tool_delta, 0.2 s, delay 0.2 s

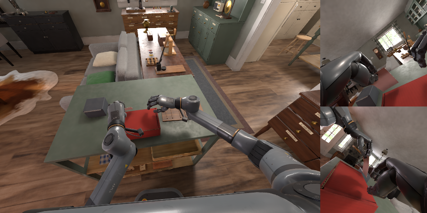R -43 518 416, -69 71 11, -70 -70 10, 27, tips 17 25 123, 25 68 124, 6 69 124, -15 69 121. L -190 460 371, -15 72 68, 23 70 -68, 0, tips 17 -40 123, 24 -52 124, 6 -53 124, -13 -49 120. Base. Head -4 50. Camera 649, 0 77 64, 100 0 0

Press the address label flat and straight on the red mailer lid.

R500500500500500500501t500500500i500501500m500501500r500500500 L559525486516507506500t501490497i499506497m500503499r500501499 B500500500
